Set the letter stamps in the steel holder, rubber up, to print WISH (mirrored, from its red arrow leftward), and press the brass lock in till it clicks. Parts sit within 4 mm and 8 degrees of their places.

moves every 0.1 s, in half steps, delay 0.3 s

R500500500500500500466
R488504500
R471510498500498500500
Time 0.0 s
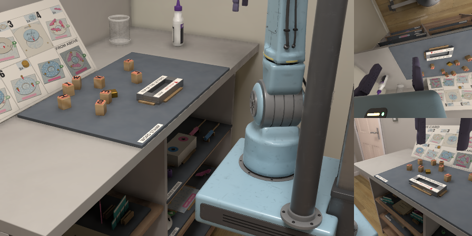C526 R541580591499600500455500411072e558516513

R449518498500496500500
R428524498500494500500
R412530498500492500500
R405532497500492500500
R401534495500490500500
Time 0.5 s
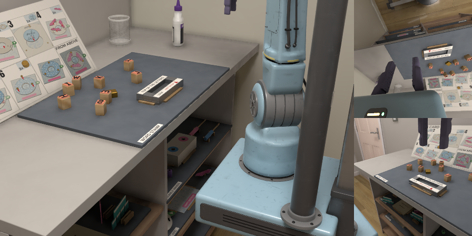C526 R532582591500600500457500410038e557516515

R400536496501490502500
R400536496501490502500
R401534495500488500500
R402534497500488500500
R402536497501488502500
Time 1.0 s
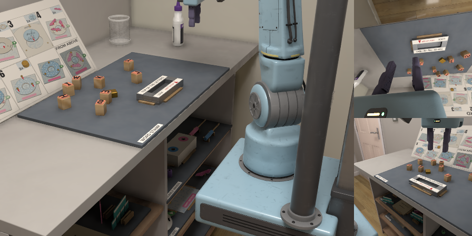C526 R509591590500600500464500407038e552517525

R400536496501488502500
R401534495500488500500
R402536497500488500500
R401536497501486502500e441536555
R400536496501486502500
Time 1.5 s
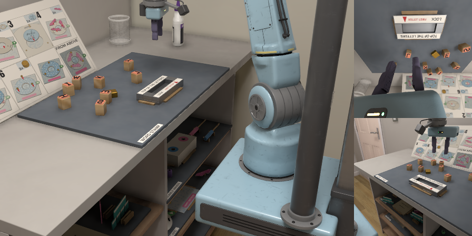C526 R479601589500600500476500403038e541522541

R402536497500488500500
R402536497500490500500
R402538497500490500500
R402538497501490502500
R401538497501490502500
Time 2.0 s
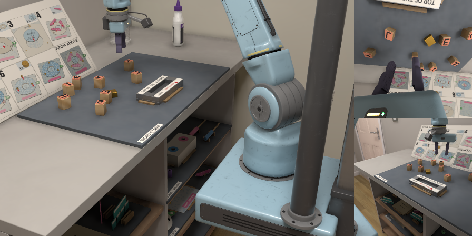C526 R452611588501600500488500401038e524532554

R407536496500492500500
R418534497500492500500
R436530499
R453524498501496502500
R475514500
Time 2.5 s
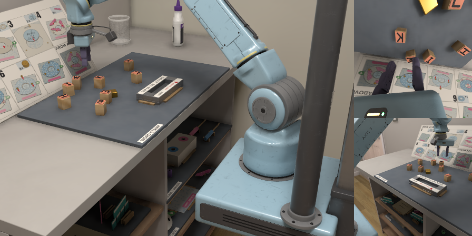C526 R426621587501600500497500400038e502549560

R491504500
hold
hold
R502502499
R508512498
R514522497497498499500
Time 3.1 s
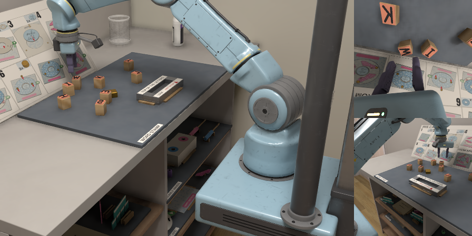C526 R417625586500600500500500400038e493558560

R512532500
R505538502500498500500
R501536502
R501528502500500500462
R499516503
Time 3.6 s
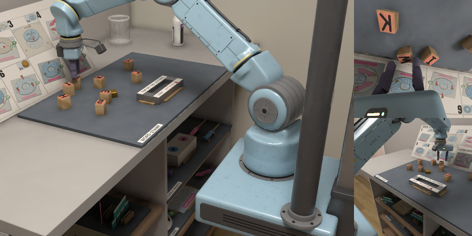C526 R419631586500600499501499400038e494558562

R499504503
hold
hold
R500500500
hold
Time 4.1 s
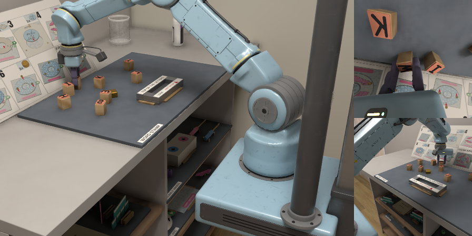C526 R419636587500600500501500400028e493560563

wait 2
R500482500
R504464500500496500500
R527452499500486500500
R553452501500478500500
R576458502500468500500e572442506
R592472502500462500500
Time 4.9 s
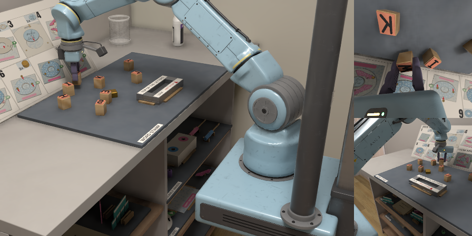C526 R420632587500600500502500400028e494558562

R599486503500458500500
R601492502499454498500
R602498503499452498500
R602502503500452500500
R602504503500454500500
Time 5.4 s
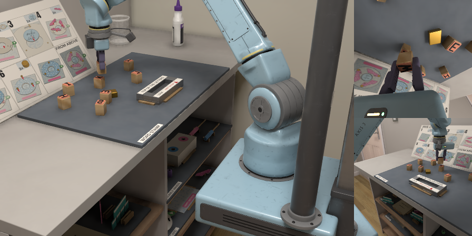C526 R441623587500600500533500405028e513543563

R600506504499454498500
R599510505499454498500
R599512505500458500500
R591512503500466500500
R577514503500472500500
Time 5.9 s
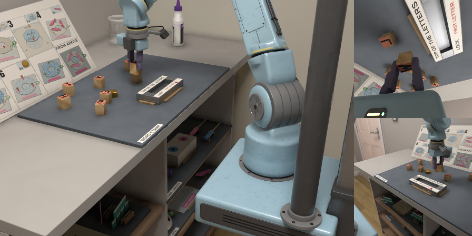C526 R471624588501600500574499432028e533532561

R557516503499480498500
R538512502499488498500
R516506500500494500500
R506502499
hold
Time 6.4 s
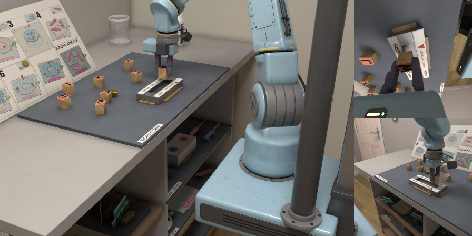C526 R492628589501600500589499454028e547527557

hold
R499500503
R500504504
R500508504
R502510504e503506514
R502510504
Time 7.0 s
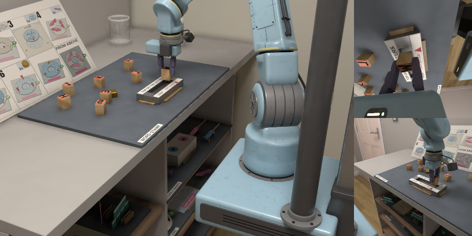C526 R493628589501600500590499456028e548527557

R502512504
R500512500
R500510500
R501510502
R501512502
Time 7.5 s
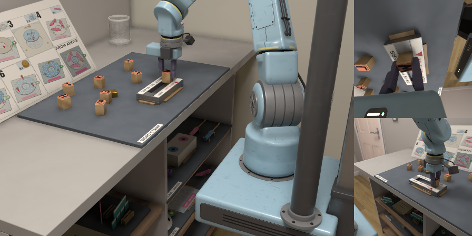C526 R494631590501600500590499456028e548529560

R500510500
R500506500
hold
hold
R500500500
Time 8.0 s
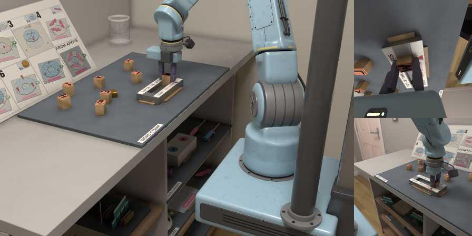C526 R494634590501600500590499456028e547530561

hold
hold
hold
R500500500500500500510
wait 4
R502496499
R505490497
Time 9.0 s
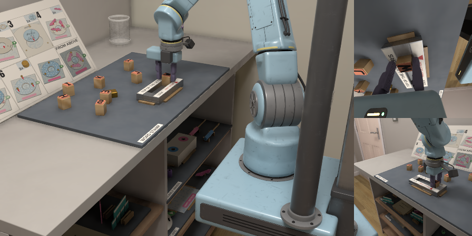C526 R494634590501600500590499456038e547530561

R504472498
R497452499500502500500
R467444493500506500500
R433448486500508500500
R411468483500510500500
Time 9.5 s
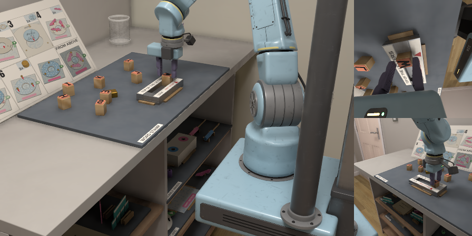C526 R494630590501600500590499456038e548528559

R404486479500512500500
R402496479500514500500
R399502478500514500500
R402506479500514500500
R401510477500516500500
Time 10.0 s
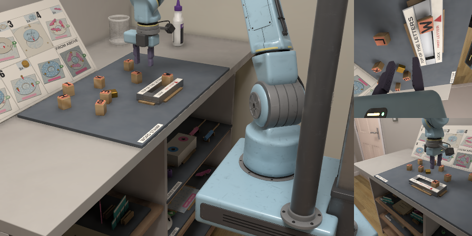C526 R477620586501600500586499449038e541529557

R399512478501516502500
R400516480501514502500
R402518479500514500500
R402520479500512500500
R410520481501510502500e430552502
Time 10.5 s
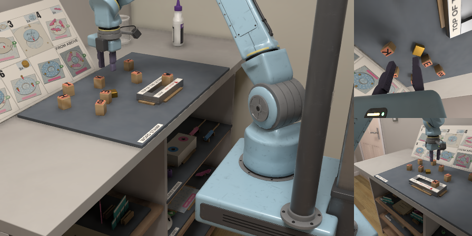C526 R447622580501600500577500436038e521538562

R422520483501508502500
R441518489500506500500
R460516490500504500500
R482508496
hold
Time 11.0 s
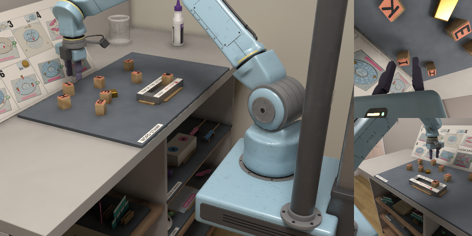C526 R423627575501600500570500429038e501551562

hold
R500502500
hold
hold
R500514500
R500530500
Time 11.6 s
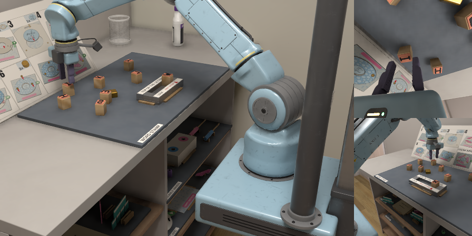C526 R419629574501600500569500428038e496555561

R499534503500502500500
R499526503
R498514501
hold
hold
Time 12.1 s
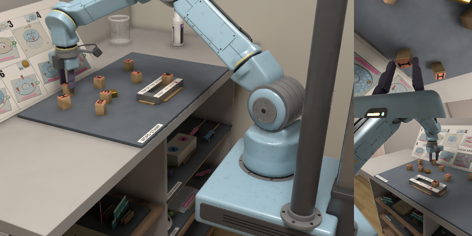C526 R419633574501600500569500428038e495557562

R500500500500500500462
hold
hold
hold
hold
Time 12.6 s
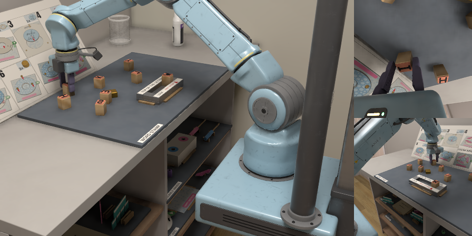C526 R418636574500600500569500427038e494558562

hold
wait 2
R515490503500498500500
R532480505500496500500
R557476508500492500500
R578480510500490500500
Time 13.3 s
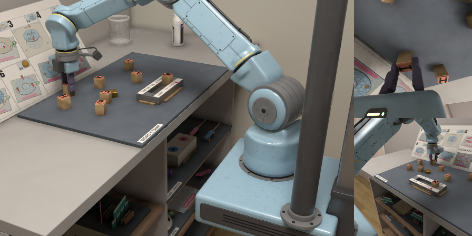C526 R418636574500600500569500427028e494558562

R594482513500488500500
R602484512498486501500
R603488514497484499500
R605488513499482498500
R603490514500482500500e580460497
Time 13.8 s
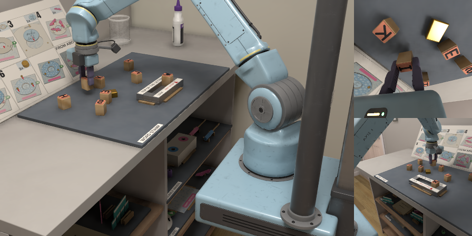C526 R433631576500600501573500432028e508546564

R605492513500484500500
R604494516499484498500
R601496513499484498500
R596498513499488498500
R584500511500490500500
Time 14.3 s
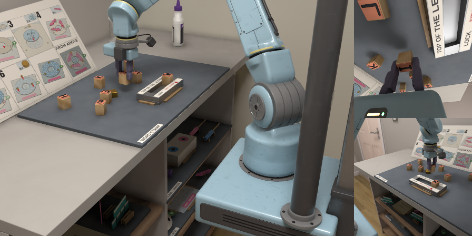C526 R461628580500600500583500444028e531534562

R561504508500492500500
R541506505
R520504503
hold
hold
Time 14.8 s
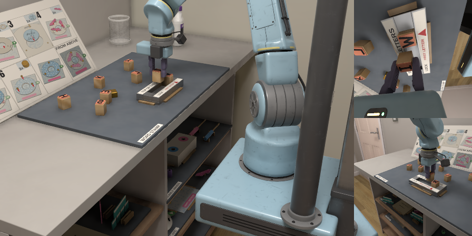C526 R488628583500600500589500455028e546527557

hold
R501502502
R502504504
R502508504
R502510504
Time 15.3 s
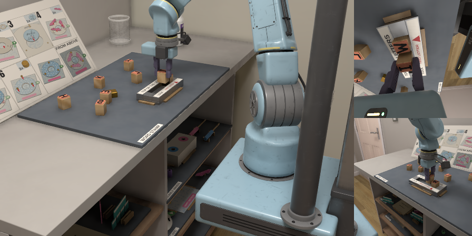C526 R490628584501600500589499455028e547527556

R501512502500498500500
R501512502
R499510503
R499510503
R500512500
